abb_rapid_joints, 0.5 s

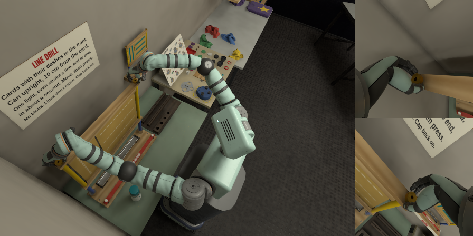R joints 114 46 -97 66 121 -72 56, 614 -127 624, -1 -1 -100, 99 15 -1, 33, tips 12 17 104, 20 63 105, 5 61 105. L joints 75 25 26 65 26 -139 70, 583 431 624, 0 -1 -100, -66 -75 1, 32, tips 14 -18 105, 20 -62 105, 5 -64 105. Torso joints 448. Base. Camera 65 466 1481, 21 -51 -84, -85 -52 10
T_ROB_R: MoveAbsJ [114.4,45.9,-97.4,65.9,120.5,-72.4,55.8], vmax, fine, tool0;
T_ROB_R: g_MoveTo 32.7;
T_ROB_R: Set_thumb [12.5,17.1,104.3];
T_ROB_R: Set_index [20.4,63.4,105.2];
T_ROB_R: Set_middle [4.9,61.4,104.8];
T_ROB_L: MoveAbsJ [75.4,24.8,26.2,64.8,25.9,-138.6,69.8], vmax, fine, tool0;
T_ROB_L: g_MoveTo 32.2;
T_ROB_L: Set_thumb [13.5,-17.9,104.6];
T_ROB_L: Set_index [20.2,-61.9,105.1];
T_ROB_L: Set_middle [5.3,-63.5,105.4];
Set_torso [448.3];
Set_base [0.0,0.0,0.0];

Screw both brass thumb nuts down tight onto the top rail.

T_ROB_R: MoveAbsJ [102.2,43.3,-76.4,48.5,141.5,-83.6,-1.8], vmax, fine, tool0;
T_ROB_R: g_MoveTo 22.9;
T_ROB_R: Set_thumb [12.5,22.1,104.3];
T_ROB_R: Set_index [19.5,58.8,105.2];
T_ROB_R: Set_middle [5.2,57.5,104.9];
T_ROB_L: MoveAbsJ [89.0,23.7,30.3,34.8,0.9,-142.3,114.4], vmax, fine, tool0;
T_ROB_L: g_MoveTo 10.1;
T_ROB_L: Set_thumb [12.8,-26.9,103.6];
T_ROB_L: Set_index [20.2,-56.9,105.1];
T_ROB_L: Set_middle [5.3,-56.7,104.5];
Set_torso [449.5];
Set_base [-0.1,0.0,0.0];
